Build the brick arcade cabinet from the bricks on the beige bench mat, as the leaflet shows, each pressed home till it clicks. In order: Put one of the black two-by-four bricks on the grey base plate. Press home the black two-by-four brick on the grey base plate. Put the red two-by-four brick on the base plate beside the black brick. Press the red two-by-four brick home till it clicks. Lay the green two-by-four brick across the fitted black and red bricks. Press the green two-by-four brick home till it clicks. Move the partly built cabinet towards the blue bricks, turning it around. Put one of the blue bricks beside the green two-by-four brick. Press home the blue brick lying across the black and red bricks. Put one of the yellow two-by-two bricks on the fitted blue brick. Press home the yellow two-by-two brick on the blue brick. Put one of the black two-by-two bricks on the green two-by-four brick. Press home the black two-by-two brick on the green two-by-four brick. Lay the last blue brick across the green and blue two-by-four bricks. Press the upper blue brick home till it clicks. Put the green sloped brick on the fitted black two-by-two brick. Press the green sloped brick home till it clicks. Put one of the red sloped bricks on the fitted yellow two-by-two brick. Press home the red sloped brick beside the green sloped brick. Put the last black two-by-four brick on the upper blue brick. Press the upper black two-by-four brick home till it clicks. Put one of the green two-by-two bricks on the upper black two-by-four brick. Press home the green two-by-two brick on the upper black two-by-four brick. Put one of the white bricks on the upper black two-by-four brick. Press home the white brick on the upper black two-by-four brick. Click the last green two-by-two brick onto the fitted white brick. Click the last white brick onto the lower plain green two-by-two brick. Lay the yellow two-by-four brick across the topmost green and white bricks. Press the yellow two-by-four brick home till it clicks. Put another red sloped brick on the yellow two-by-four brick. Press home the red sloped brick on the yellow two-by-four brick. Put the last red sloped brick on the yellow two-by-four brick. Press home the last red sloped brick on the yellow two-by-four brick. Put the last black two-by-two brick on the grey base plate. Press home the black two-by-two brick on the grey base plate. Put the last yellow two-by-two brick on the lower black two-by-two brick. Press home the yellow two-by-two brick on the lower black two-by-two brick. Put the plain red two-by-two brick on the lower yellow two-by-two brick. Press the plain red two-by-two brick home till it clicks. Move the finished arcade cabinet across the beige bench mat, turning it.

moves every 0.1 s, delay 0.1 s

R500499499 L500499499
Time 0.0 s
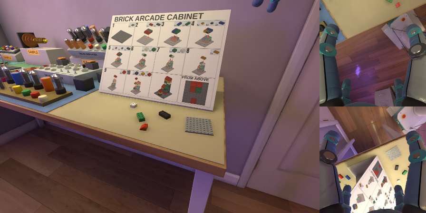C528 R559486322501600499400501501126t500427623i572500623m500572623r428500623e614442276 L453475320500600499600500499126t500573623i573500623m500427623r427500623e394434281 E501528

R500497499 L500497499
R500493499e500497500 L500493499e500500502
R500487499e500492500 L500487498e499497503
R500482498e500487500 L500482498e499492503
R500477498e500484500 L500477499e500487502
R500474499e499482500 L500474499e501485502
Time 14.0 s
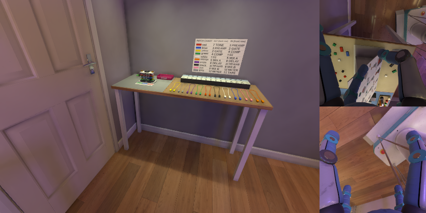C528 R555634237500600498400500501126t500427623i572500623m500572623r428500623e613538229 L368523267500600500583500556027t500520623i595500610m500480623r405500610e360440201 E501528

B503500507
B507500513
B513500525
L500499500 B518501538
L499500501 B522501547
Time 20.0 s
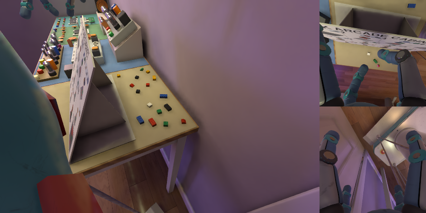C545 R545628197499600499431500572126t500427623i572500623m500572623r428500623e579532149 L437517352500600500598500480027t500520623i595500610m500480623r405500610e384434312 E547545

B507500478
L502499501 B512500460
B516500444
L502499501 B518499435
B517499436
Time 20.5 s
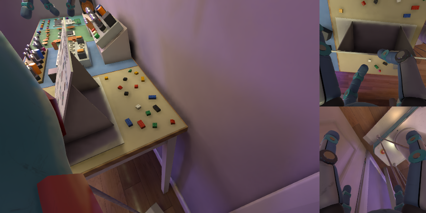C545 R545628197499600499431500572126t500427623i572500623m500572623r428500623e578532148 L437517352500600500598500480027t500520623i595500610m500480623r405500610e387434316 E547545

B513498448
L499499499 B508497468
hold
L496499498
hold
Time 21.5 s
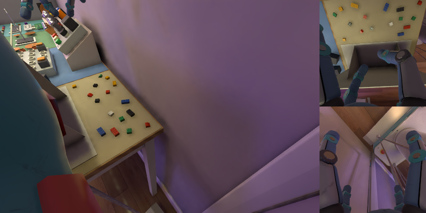C545 R545628197499600499431500572126t500427623i572500623m500572623r428500623e579532149 L437517352500600500598500480027t500520623i595500610m500480623r405500610e384434312 E547545

hold
hold
L505505497500494500500 B500500500
L511514493499487500500t500499500
L518526491498479500500t500495498i500500499m500505498r500500499
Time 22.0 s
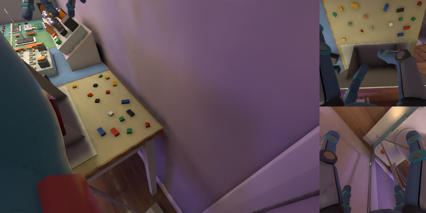C545 R545628197499600499431500572126t500427623i572500623m500572623r428500623e579532149 L439519351500600500599500486027t500520623i595500610m500480623r405500610e386435315 E547545

L522535489498473500500t500498500i501500499m500502500r499500499
L523542487498470499500t500497499i501500499m500505499r499500499
L524546486499470499500t500497498i499500500m500505498r501500500
L524547486499472499500t500501501i503500497m500499501r497500497
L524547486498473499500t500502501
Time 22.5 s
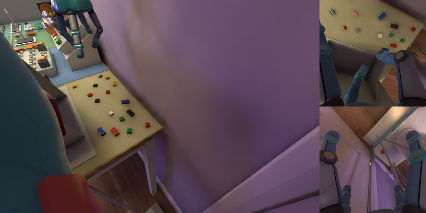C545 R545628197499600499431500572126t500427623i572500623m500572623r428500623e579532149 L451541345501600497593500536017t500515622i592500612m500485621r408500612e396446332 E547545

L524547487498475499500i503500497r497500497
L524547487499478499500i503500497r497500497
L523547487500483500500i503500497r497500497e530539522
L523546487500489500500i506500495r494500495
L521542489500494499500
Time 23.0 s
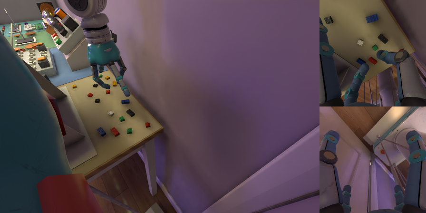C545 R545628197499600499431500572126t500427623i572500623m500572623r428500623e579532149 L464568338503600496573500568023t500518623i592500612m500482623r408500612e411467344 E547545

L517538490
L512528493i502500498r498500498
L508519495
L504509498
hold
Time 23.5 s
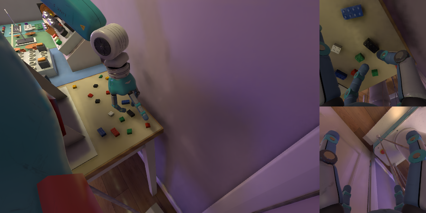C545 R545629197499600499431500572126t500427623i572500623m500572623r428500623e579532149 L471585334504600496571500571023t500518623i595500609m500482623r405500609e418481346 E547545

Li502500498r498500498
hold
L499500500
L498506504
L497513507
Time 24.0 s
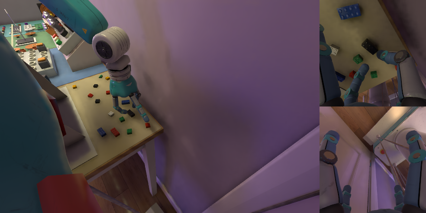C545 R545629197499600499431500572126t500427623i572500623m500572623r428500623e579532149 L471585334504600496571500571023t500518623i595500610m500482623r405500610e418482346 E547545

L498514505
L499511502
L499507500
L499505500
L500504500
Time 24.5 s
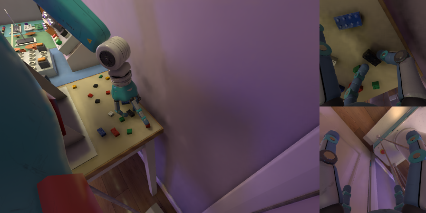C545 R545629197499600499431500572126t500427623i572500623m500572623r428500623e579532149 L471592336504600496571500571023t500518623i595500610m500482623r405500610e420485346 E547545

L500502500
L500501500
L500500500500499500500
hold
hold
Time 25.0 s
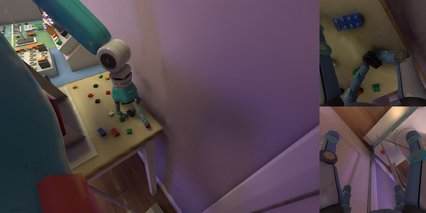C545 R545629197499600499431500572126t500427623i572500623m500572623r428500623e579532149 L471593336504600496570500571023t500518623i595500610m500482623r405500610e420486346 E547545

L500499500t500501500
L500498500t500496500i502500498m500504500r498500498
Lt500495500m500505500
L500498500t500495500m500505500
Lt500495500m500505500
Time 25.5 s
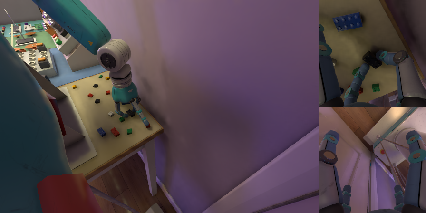C545 R545629197499600499431500572126t500427623i572500623m500572623r428500623e579532149 L471593336504600496570500571016t500515623i594500610m500485623r406500610e420486345 E547545

Lt500497500i502500498r498500498
Lt500496498i501500499m500506497r499500499
L500497499t500496497i499500501m500507496r501500501
L501488500t500494497i497500502m500509496r503500502e501491503
L501476503501498501500i497500503r503500503
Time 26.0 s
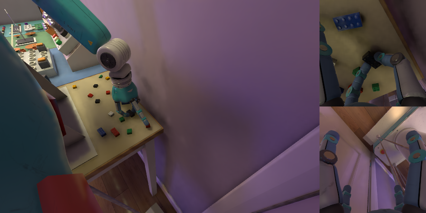C545 R545628197499600499431500572126t500427623i572500623m500572623r428500623e579532149 L471592336504600496570500571012t500513623i593500611m500487623r407500611e420484346 E547545

L497463508501493501500i497500502r503500502
L491454513501488501500i495500503r505500503
L482449518501484501500
L475448521501482501500i495500503r505500503
L470449523502482500500i496500503r504500503
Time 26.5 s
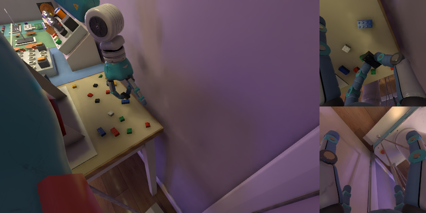C545 R545628197499600499431500572126t500427623i572500623m500572623r428500623e579532149 L465569343503600499554499584012t500512623i587500616m500487624r413500616e408464343 E547545

L465450524502481501500
L462453523501480501500
L460455522501480500500
L457457522501479499500
L454459522500477499500
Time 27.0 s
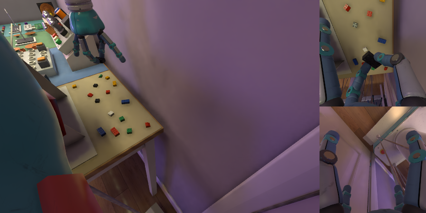C545 R545628197499600499431500572126t500427623i572500623m500572623r428500623e579532149 L445543356502600503520497598012t500512623i583500618m500487624r417500618e393442327 E547545

L452461520500476499500e482475466
L451462517499474499500e482481466
L448465514498472499500
L446467511497470499500
L446472506496468498500
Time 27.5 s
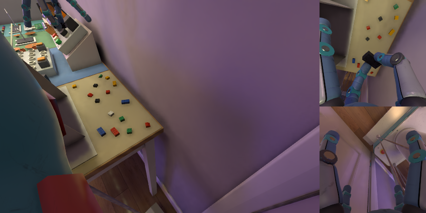C545 R545628197499600499431500572126t500427623i572500623m500572623r428500623e579532149 L418523365503600502471499596012t500512623i583500618m500487624r417500618e384431309 E547545

L447477502496466498500
L450484496495465499500
L454490489494465499500
L461497482494466500500e497495486
L465503477494466501500
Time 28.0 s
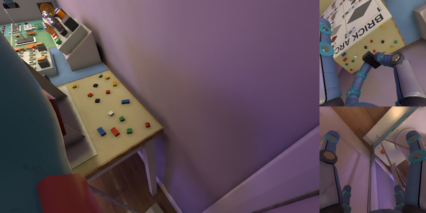C545 R545628197499600499431500572126t500427623i572500623m500572623r428500623e579532149 L392514362506600496419507558012t500512623i583500618m500487624r417500618e382426300 E547545

L472510470494466501500
L477516464494466502500
L484523457494466503500
L490529452495467503500e502493491
L497534449496469503500e502495494
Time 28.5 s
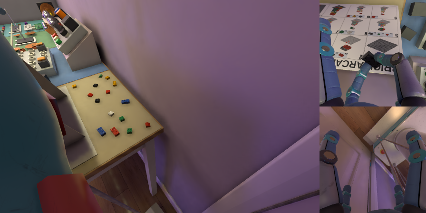C545 R545628197499600499431500572126t500427623i572500623m500572623r428500623e579532149 L379523343508599490400507496012t500512623i583500618m500487624r417500618e383421294 E547545

L503536449497472503500e507494505
L508537449498475504500e510495517
L511537450499478504500
L513538451500480504500
L515539451501482504500
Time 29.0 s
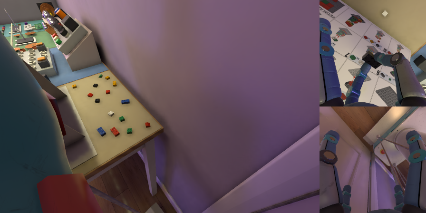C545 R545628197499600499431500572126t500427623i572500623m500572623r428500623e579532149 L383543315506599490414500450012t500512623i583500618m500487624r417500618e387422303 E547545

L516539453503484504500
L517538454504486504500
L517538454504490504500
L517539454504493503500e499581536
L517540454505496503500e499592524
